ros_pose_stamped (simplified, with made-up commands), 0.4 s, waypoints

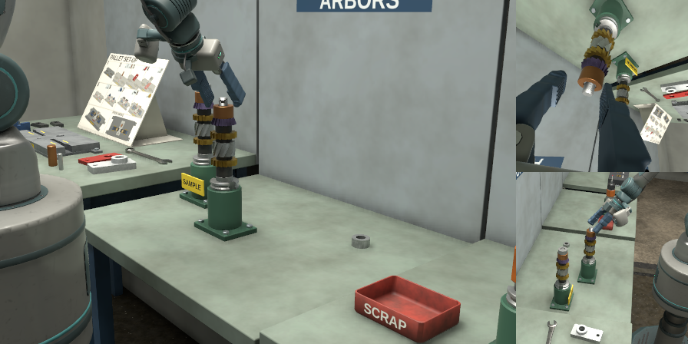R 483 149 296, 49 41 -77, -65 76 -1, 56. Base. Camera -21 -1020 473, 45 85 -26, 88 -47 0
pose: {position: {x: 0.4833, y: 0.1489, z: 0.2962}, orientation: {x: -0.327, y: 0.883, z: 0.114, w: 0.318}}
gripper: {position: 0.0560}
base: {forward: 0.0000, left: 0.0000, turn_left: 0.000}

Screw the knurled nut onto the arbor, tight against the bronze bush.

pose: {position: {x: 0.5034, y: 0.0684, z: 0.2944}, orientation: {x: -0.467, y: 0.829, z: 0.149, w: 0.268}}
gripper: {position: 0.0511}
base: {forward: 0.0001, left: -0.0001, turn_left: 0.000}
